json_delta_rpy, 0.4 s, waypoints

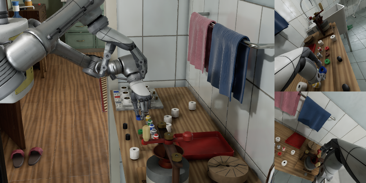R 537 -290 1168, 0 0 -100, 100 0 0, 104, tips 9 -10 133, 25 112 135, 7 113 135, -11 113 131. L 578 84 858, 0 0 -100, -59 81 0, 10, tips 15 -32 134, 17 -69 136, 7 -47 72, -11 -44 64. Base. Camera 625 -1321 1492, -4 94 -35, 100 4 0

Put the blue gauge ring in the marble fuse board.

{"right": {"position": {"x": -0.4, "y": 0.5, "z": 0.3}}, "left": {"position": {"x": -17.8, "y": 78.2, "z": 22.6}, "rotation": {"roll": 0.1, "pitch": 0.4, "yaw": 7.6}, "grip": 0.00, "thumb": {"thumb_x": 0.9, "thumb_y": -12.3, "thumb_z": -3.1}, "index": {"index_x": 1.6, "index_y": 12.0, "index_z": -3.2}, "middle": {"middle_x": 0.0, "middle_y": -1.0, "middle_z": -4.0}, "ring": {"ring_x": 0.0, "ring_y": -1.0, "ring_z": -3.0}}, "base": {"forward": 0.0, "left": -0.1, "turn_left": 0.0}}
